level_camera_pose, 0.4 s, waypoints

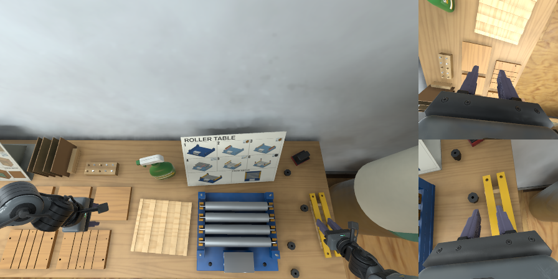R 487 932 -14, -5 81 58, 100 0 8, 36. L -390 748 14, -1 100 0, 0 0 -100, 43. Base. Head 0 69. Camera 1010, 0 93 36, 100 0 0
R622733247495581558600500508036 L402687253499600500500500400043 B500500500 E500500

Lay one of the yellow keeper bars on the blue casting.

R624736246494577564600500508036
